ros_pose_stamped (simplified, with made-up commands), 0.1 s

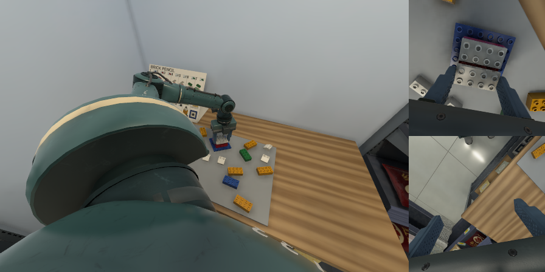R 346 -102 388, 0 0 -100, 0 100 0, 110. L 405 478 56, 0 0 -100, 96 -27 0, 63. Base. Head 60 43. Camera 70 72 574, 36 63 -69, 87 -50 0
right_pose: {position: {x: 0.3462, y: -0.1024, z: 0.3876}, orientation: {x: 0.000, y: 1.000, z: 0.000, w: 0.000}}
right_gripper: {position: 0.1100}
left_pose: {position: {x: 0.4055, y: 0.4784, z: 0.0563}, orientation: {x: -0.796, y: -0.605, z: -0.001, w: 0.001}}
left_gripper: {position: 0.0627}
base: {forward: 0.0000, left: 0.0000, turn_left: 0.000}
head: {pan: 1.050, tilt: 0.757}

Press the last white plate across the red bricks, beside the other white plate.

right_pose: {position: {x: 0.3464, y: -0.1023, z: 0.3873}, orientation: {x: 0.000, y: 1.000, z: 0.000, w: 0.000}}
left_pose: {position: {x: 0.4061, y: 0.4807, z: 0.0530}, orientation: {x: -0.796, y: -0.605, z: -0.001, w: 0.001}}
left_gripper: {position: 0.0533}
base: {forward: -0.0001, left: 0.0000, turn_left: 0.000}
head: {pan: 1.048, tilt: 0.757}
